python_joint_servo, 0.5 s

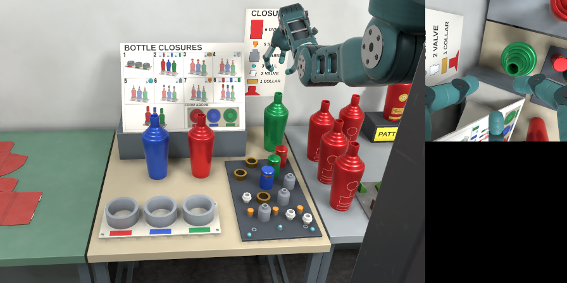R joints 5 57 49 -16 -51 -155, 777 -88 329, 31 -4 -95, -87 40 -30, 45, tips 0 -31 152, 27 15 152, -27 16 152. Torso joints 770. Base. Camera -422 391 839, 82 -18 -54, -19 -98 2
arm.servo_j([0.089, 1.001, 0.847, -0.286, -0.882, -2.706])
arm.gripper.move(0.045)
arm.move_thumb(0.000, -0.031, 0.152)
arm.move_index(0.027, 0.015, 0.152)
arm.move_middle(-0.027, 0.016, 0.152)
torso.move(0.770)
base.move(0.000, 0.000, 0.000)

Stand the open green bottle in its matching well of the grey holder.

arm.servo_j([0.089, 1.002, 0.842, -0.286, -0.880, -2.706])
arm.gripper.move(0.046)
arm.move_thumb(0.000, -0.032, 0.153)
arm.move_index(0.027, 0.016, 0.152)
torso.move(0.720)
base.move(0.000, 0.000, -0.001)
